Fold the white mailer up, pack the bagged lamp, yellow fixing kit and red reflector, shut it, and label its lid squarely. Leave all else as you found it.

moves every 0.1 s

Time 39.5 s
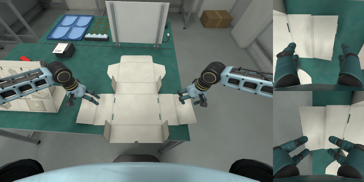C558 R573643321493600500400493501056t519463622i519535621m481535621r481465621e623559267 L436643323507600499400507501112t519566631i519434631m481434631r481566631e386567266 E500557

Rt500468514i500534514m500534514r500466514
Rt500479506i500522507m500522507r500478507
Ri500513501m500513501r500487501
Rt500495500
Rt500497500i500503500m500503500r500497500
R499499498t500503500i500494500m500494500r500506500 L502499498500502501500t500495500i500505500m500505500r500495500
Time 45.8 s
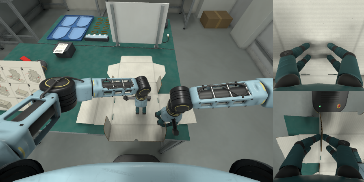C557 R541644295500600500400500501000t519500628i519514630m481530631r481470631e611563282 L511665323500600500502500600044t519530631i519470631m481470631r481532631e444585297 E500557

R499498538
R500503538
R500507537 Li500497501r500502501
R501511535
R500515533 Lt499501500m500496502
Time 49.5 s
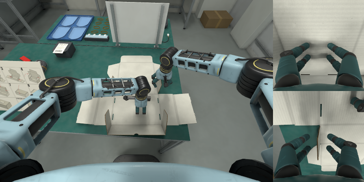C558 R542648354500600509400500501044t518470631i519530631m481530631r481470631e589566296 L511665322500600500502500600045t519530631i519469631m481470631r481531631e444584296 E500557

Rm500488498r500512498 Lr500496500
Rm500487498r500512498 Lm500498501
Rm500487497r500513497
Rm500489497r500511498
Rm500490497r500510498 Lr500495501
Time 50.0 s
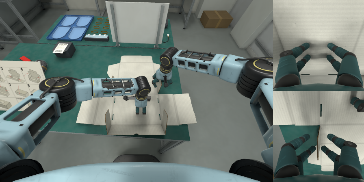C558 R542648354500600509400500501044t518470631i519530631m481513629r481486629e589566296 L511665322500600500502500600045t519530631i519469631m481470631r481531631e444584296 E500557

Rm500490497r500510498
Rm500491498r500510497
Rm500491498r500510497
Rm500491497r500510496
Rm500489496 Li500503500r500495500
Rm500488494
Li500503501
Rm500488493
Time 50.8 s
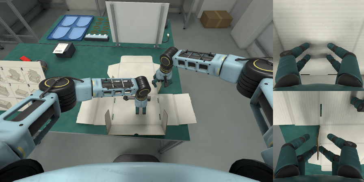C558 R542648354500600509400500501044t518470631i519530631m481506628r481492629e589566296 L511665322500600500502500600045t519530631i519469631m481470631r481531631e443584296 E500557

R500501500 Lr500494500
Li500504500m500499501
R500501500
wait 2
R499497490
R498493481499500500500 Lr500493499
R497490471498500500500
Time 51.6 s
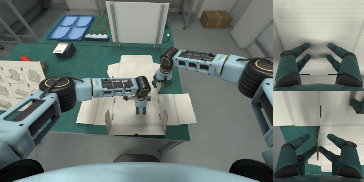C558 R541647352500600509400500501044t518470631i519530631m481506628r481492629e591566295 L511665322500600500502500600045t519530631i519469631m481470631r481531631e444584296 E500557

R496491467497500500500
R496495465
R496498464497500500500
R497502464497500500500e512497494 Li500505500
R497505464497500500500
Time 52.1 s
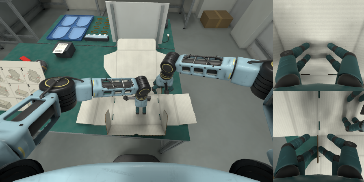C558 R540645339500600506400500501044t518470631i519530631m481505628r481491629e597564292 L511665322500600500502500600045t519530631i519469631m481470631r481530631e444584296 E500557

R498509466497500500500
R499513467496500500500
R499517469
R500521471497500500500 Lm500500501
R499524473497500500500 Lr500495500
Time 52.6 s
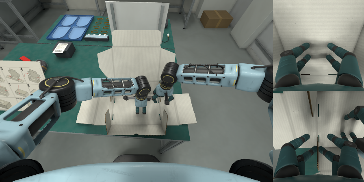C558 R539650327500600503400500501044t518470631i519530631m481505628r481491629e600565290 L511665322500600500502500600044t519530631i519470631m481470631r481530631e444584296 E500557

R500526476497500500500
R499520483 Lm500499500
hold
hold
Li500505499
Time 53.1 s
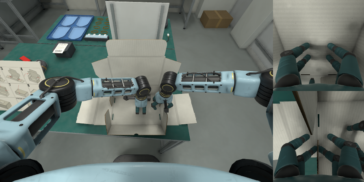C558 R539657321500600501400500501044t518470631i519530631m481505627r481491629e600569289 L511665322500600500502500600044t519530631i519470631m481470631r481530631e444584296 E500557

hold
L498508498
Li500504500r500496501
Lt500500501
L497503497
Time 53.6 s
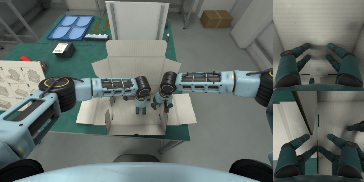C558 R539657321500600501400500501044t518470631i519530631m481505627r481491629e600569289 L511665322500600500502500600042t519530631i519472631m481470631r481529631e443584296 E500557

L495495496499499501500i500502500
L490483492499496501500
L485468486499493500500i500498500r500498500
L482460477500485500500i500497500m500501500r500502499e469482504
L482461468500476500500r500504500
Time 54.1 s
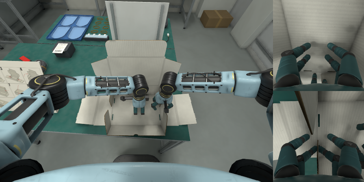C558 R539657321500600500400500501044t518470631i519530631m481505627r481491629e600568289 L507657318500600500495500600042t519530631i519472631m481469631r481526631e436581296 E500557

L484466461499467501500r500504500
L486469457499462501500
L489473455499459501500
L493479455499458500500
L498485456499457500500
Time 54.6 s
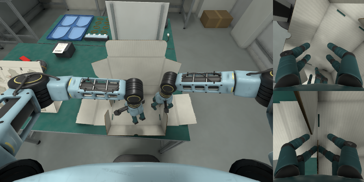C558 R539657321500600501400500501044t518470631i519530631m481505627r481491629e600568289 L502645302500600500448500585043t519530631i519471631m481470631r481530631e427579295 E500557

L503490457499457500500
L506493457499458501500
L508495457499458501500
L511498457499460499500
L516503457498462495500
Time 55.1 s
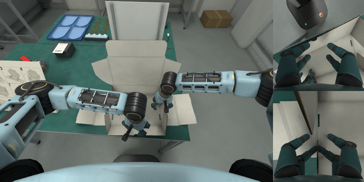C558 R539657321500600501400500501044t518470631i519530631m481505627r481491629e600569289 L504642285500600500409500543043t519530631i519471631m481470631r481530631e428586293 E500557

L523508457498465492500
L529512457497468488500
L531517463498475488500
L530523475498485490500
L527525491500493493500
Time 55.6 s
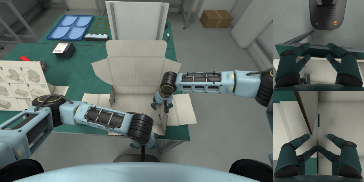C558 R539657321500600501400500501044t518470631i519530631m481505627r481491629e600569289 L515647270513599499401513503043t519530631i519471631m481470631r481530631e434597287 E500557

L523524505501498495500
L518515515502500497500
L512503522504500498500
L507492527506501499500
L503484530509500499500
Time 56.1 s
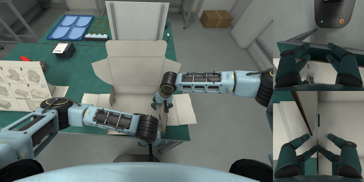C558 R539657321500600501400500501044t518470631i519530631m481505627r481491629e600569289 L522652275517599502401517501043t519530631i519471631m481470631r481531631e438598286 E500557

L501483532509500499500
L500486531509500499500e498485511
L500490529e498487509
L500493525504501500500
L500495519
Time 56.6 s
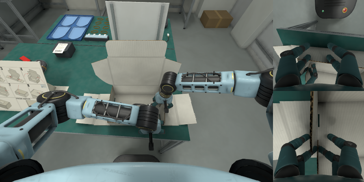C558 R539657321500600501400500501044t518470631i519530631m481505627r481491629e600569289 L523647287518598512402517503043t519530631i519471631m481470631r481531631e437594290 E500557

L500497511m500499500r500499500
L500498505r500498499
hold
hold
hold
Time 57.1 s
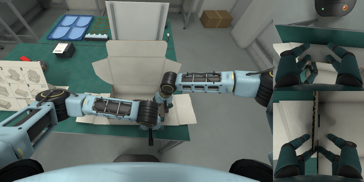C558 R539657321500600501400500501044t518470631i519530631m481505627r481491630e600569289 L523646290517598513402517504043t519530631i519471631m481470631r481531631e437593290 E500557

Rt500513501i500492501m500490496 Lr500497500
Rt500514500i500488498
Rt500515499i500487498
Rt500516497i500487497m500488494
Rt500515497i500489498m500488493
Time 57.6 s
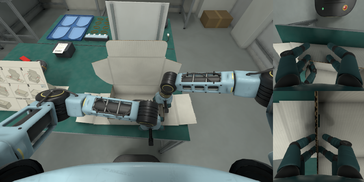C558 R539657321500600501400500501008t518491630i519515629m481505628r481491630e600569289 L523646290517598513402517504043t519530631i519471631m481470631r481531631e437593290 E500557

Ri500490498
Ri500490498m500488493
Lr500497500
hold
Rt500506497m500491496
Rt500509496m500489495
Rt500511494m500489494
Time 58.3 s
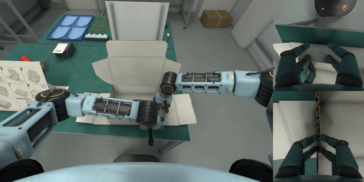C558 R539657321500600501400500501000t518496629i519511630m481505628r481491630e600569289 L523646290517598513402517504043t519530631i519471631m481470631r481530631e437593290 E500557

Rt500513492m500488493
Rt500514491
Rt500514491i500491497 L499500498t500504500i500495501m500496500r500502500
L495499491t500509500i500491501m500490500r500508500
L488497482500500500500i500491500m500489499r500509499
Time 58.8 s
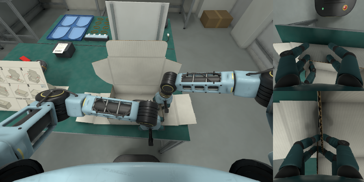C558 R539657321500600500400500501000t518500627i519514631m481504627r481490630e600569289 L523646289517598513402517504051t519534632i519467631m481467631r481532631e437593290 E500557

L471496479498500499500m500490499r500508499
L454495481496500499500m500497500r500504500
L439495486494500498500i500499500m500501501
L431494489493500498500
L428496493493500498500m500502500r500499500
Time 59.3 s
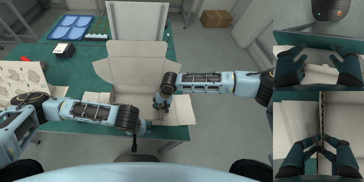C558 R539657321500600500400500501000t519501627i519514631m481504627r481490630e600569289 L505644283520598508402520503062t519539631i519461631m481460631r481540631e419591286 E500557

L427498497494500498500
L427500500495500498500
L426502502
L426502503497500499500
L427502504497500498500
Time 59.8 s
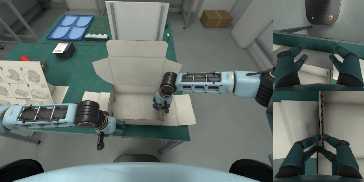C558 R539657321500600500400500501000t519501627i519515631m481504627r481490630e600569289 L477644283523597502403523502062t519539631i519461631m481461631r481539631e390578267 E500557

L430502509497500496500
L433502514498499493500
L439502524499497488500
L444502532500496482500
L448501539501495478500
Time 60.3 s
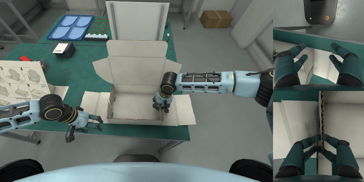C558 R539657321500600500400500501000t519501626i519515631m481504627r481490630e600569289 L451645290535594499406535499062t519539631i519461631m481461631r481539631e378562246 E500557

L449501543502494477500
L449501544503493476500
L450501544503493476500
L456506539503495480500
L464512534503496485500
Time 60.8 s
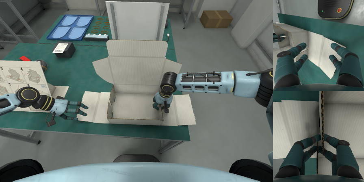C558 R539657321500600500400500501000t519501626i519515631m481504627r481490630e601569289 L431646307563578504422563493062t519539631i519461631m481461631r481539631e378561244 E500557

L473521527
L479525521
L487521513
hold
hold
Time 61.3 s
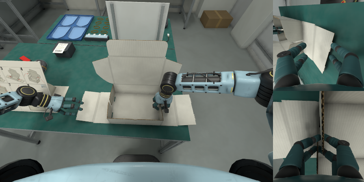C558 R539657321500600500400500501000t519501626i519515631m481504627r481490630e601569289 L423654316568573506428569492062t519539631i519461631m481461631r481539631e380568251 E500557

hold
hold
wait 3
L502499500
hold
hold
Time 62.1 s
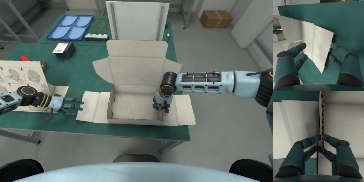C558 R539657321500600500400500501000t519501626i519515631m481504627r481490630e601569289 L423654316568573506427568492062t519539631i519461631m481461631r481539631e380568251 E500557

L501499499
Le500497502
hold
L500500500
R501500499501500500500 L500504507500502498500
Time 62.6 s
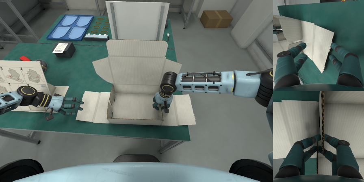C558 R539657321500600500400500501000t519501626i519515631m481504627r481490630e601569289 L423654316568573507427568492062t519539631i519461631m481461631r481539631e380567252 E500557

R501501499503500500500 L501509514500504497500
R501502499505500500500 L505511514501505495500
R501502499506500500500 L511511509501503495500
L517507502501501495500
L523503500500500496500
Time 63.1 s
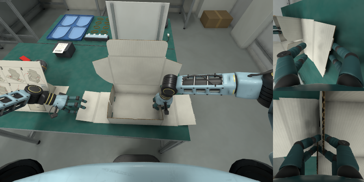C558 R539657321500600507400500501000t519501626i519515631m481504627r481490630e602569289 L426658320573568504432573496062t519539631i519461631m481461631r481539631e384573258 E500557

L526500498500500497500
L528497498
L525492498
L522486498500500501500t500499499
L518479499500500504500
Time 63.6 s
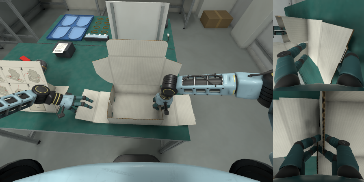C558 R539657321500600507400500501000t519501626i519515631m481504627r481490630e602569289 L436656320574567504433574496062t519539631i519461631m481461631r481539631e384573258 E500557

L518473499500500507500
L519468499500500510500
R501501499 L522465499499500513500
L526462499499500515500
L531462499499500516500t500498501
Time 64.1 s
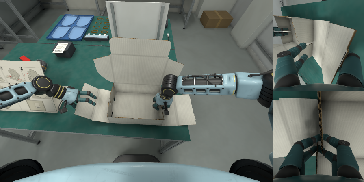C558 R539657321500600507400500501000t519501626i519515631m481504627r481490630e602569289 L444643319562578503422562495063t519540630i519461631m481461631r481539631e381566255 E500557

L537463500499501517500t500497501e504488516
L542466503499503517500
L547470505499504516500t500496500
L550475506500504515500
L552479506500504514500
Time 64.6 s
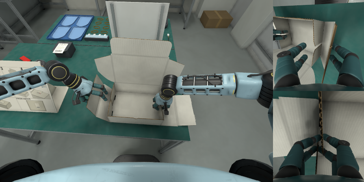C558 R539658321500600507400500501000t518501626i519515631m481504627r481490630e602569289 L460631321543590500410543498062t519539631i519461631m481461631r481539631e385563265 E500557

L553483505500504513500t500497500
L553489504500503511500e535500548
L551495502500502510500e536499544
L547499500500502508500e536498539
L542502499501501506500e534501532
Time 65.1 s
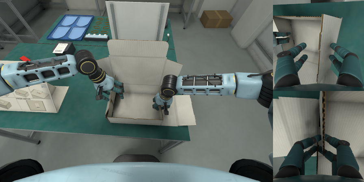C558 R539658321500600507400500501000t518502626i519515631m481504627r481490630e601569288 L480628322529596498404529502060t519538631i519461631m481461631r481539631e398563283 E500557

L531503498t500499500
L519502498501500502500
L497498499500500499500
L477495500500500498500
L459495501500500496500
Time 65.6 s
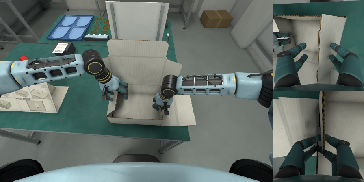C558 R539658321500600507400500501000t518502626i519515631m481504627r481490630e601569288 L481628322528596499404528502060t519538631i519461631m481461631r481539631e401563286 E500557

L448498501500500495500
L442503501500500495500
L441506500500499496500
L441506497500498497500t500500499
L440504494500497497500
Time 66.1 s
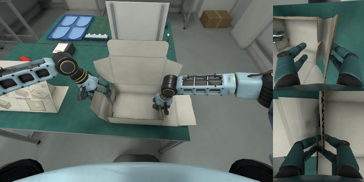C558 R539658321500600507400500501000t519502626i519515631m481504627r481490630e602569288 L459629322534594499406534501060t519537631i519461631m481461631r481539631e388563271 E500557

L438494491500496497500t500501500
L438484489500495496500
L453483490
hold
hold
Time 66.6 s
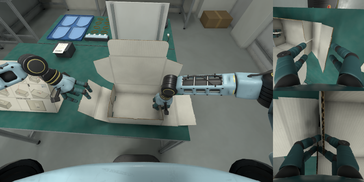C558 R539658321500600507400500501000t519502626i519515631m481504627r481490630e602569289 L440625319538593501407538497061t519538631i519461631m481461631r481539631e380559255 E500557

hold
hold
hold
L478506501500500498500
L457512503500500496500
L443520504500500494500
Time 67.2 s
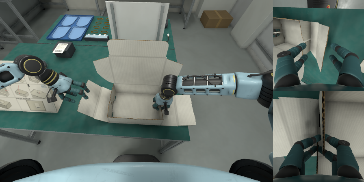C558 R539658321500600507400500501000t519502626i519515631m481504627r481490630e601569289 L434627320539592501408539497061t519538631i519461631m481461631r481539631e379559253 E500557

L443525503500500493500
L456532502501500493500
L471538501501500492500
L492540501501500493500
L509538501501500493500e505511515
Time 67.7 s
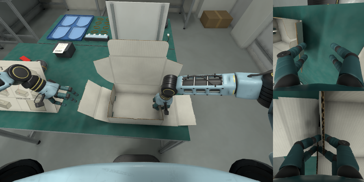C558 R539658321500600507400500501000t519502626i519515631m481504627r481490630e602569289 L419639321549587501413549497061t519538631i519461631m481461631r481539631e379561251 E500557

Re498498502 L524529501501501494500e506510517
L532519501501501494500e506508516
L537506502500502494500
L539497502500502494500
L540491503500502494500
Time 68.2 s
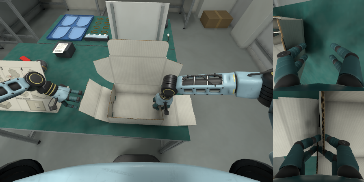C558 R539658321500600507400500501000t519502626i519515631m481504627r481490630e601568289 L430647322557582500418557499061t519538631i519461631m481461631r481539631e382565257 E500557

L540489503501502494500
L540489503500502494500
L540489503500503495500
L541490504500503497500
L542491505501503500500
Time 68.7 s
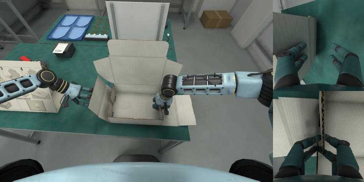C558 R539658321500600507400500501000t519502626i519515631m481504627r481490630e601568289 L446643324563578498422563502061t519538631i519462631m481461631r481539631e384566262 E500557

L542492505501503504500e511501522
L543493504501503507500e514498527
L543494503501502512500
L543497502501502516500
L542500500501501520500
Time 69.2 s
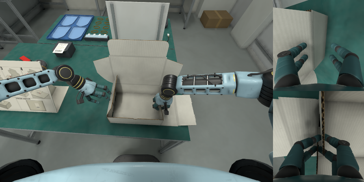C558 R539658321500600507400500501000t519502626i519515631m481504627r481490630e601568289 L463640325554584496416554505060t519538631i519463631m481462631r481539631e389566272 E500557

L541503498501501523500i500498500
R500501499 L537508497502500524500i500497500
L531514497502500524500i500496500m500496501
L521520498502500523500i500498500m500495501
L512525499502500522500
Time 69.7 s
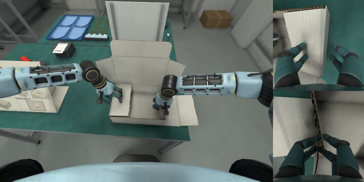C558 R539658321500600507400500501000t519502626i519516631m481504627r481490630e601568289 L475644325525597497404526506061t519538631i519461631m481462631r481539631e401564286 E500557

L505526499502500520500i500501500
L501527499501500518500e532504520
L496526499501500514500
L492524500501500510500
L489521500501500506500m500501500
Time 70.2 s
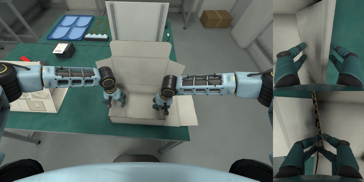C558 R539658321500600507400500501000t519502626i519516631m481504627r481490630e601568289 L475655325503600499400503507062t519538631i519461631m481459631r481539631e412567293 E500557

L487518500
L487516499m500502500
L487514499500500501500
L491509499m500502500
L495505500i500502500m500503500
